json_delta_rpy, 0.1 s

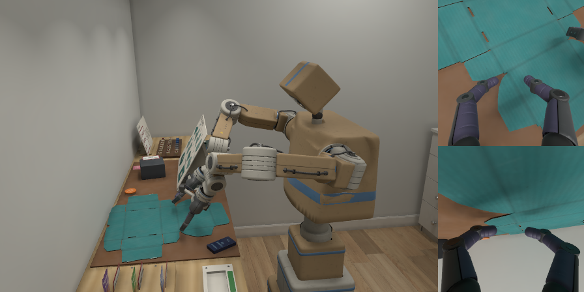R 574 -132 33, 73 -3 -68, 16 98 13, 44, tips 0 -31 131, 0 30 131. L 521 78 45, 45 -33 -83, -36 -92 16, 45, tips 0 31 146, 0 -30 146. Base. Camera 478 1221 693, -7 -95 -30, -100 8 -3

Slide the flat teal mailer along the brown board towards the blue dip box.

{"right": {"position": {"x": -0.8, "y": -0.3, "z": -1.2}}, "left": {"position": {"x": -0.4, "y": 0.1, "z": -2.2}}}
